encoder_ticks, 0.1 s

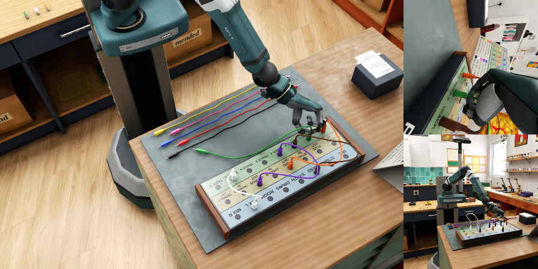R joints -34 54 91 -22 -61, 666 378 92, 72 -15 -67, 20 98 0, 0, tips 18 38 106, 19 52 108, 7 45 63. Torso joints 705. Base. Camera 1245 -135 1147, -56 16 -81, 38 92 -7
1664,2657,3081,1799,1350,0,18,38,106,19,52,108,7,45,63,705,0,0,2048

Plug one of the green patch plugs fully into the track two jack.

1663,2654,3083,1801,1351,0,19,47,100,21,47,101,7,44,67,705,0,0,2048
